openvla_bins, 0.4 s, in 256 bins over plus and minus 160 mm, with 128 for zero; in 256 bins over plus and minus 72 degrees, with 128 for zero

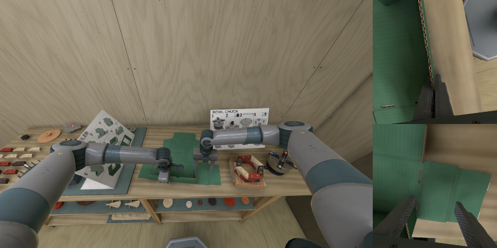R 102 282 764, -1 82 57, 100 6 -6, 80. L -107 341 750, 1 73 68, -8 68 -73, 3. Base. Camera 772, 0 -74 -67

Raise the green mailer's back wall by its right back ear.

112 103 160 107 127 129 160 127 128 129 128 128 128 0 128 128 128
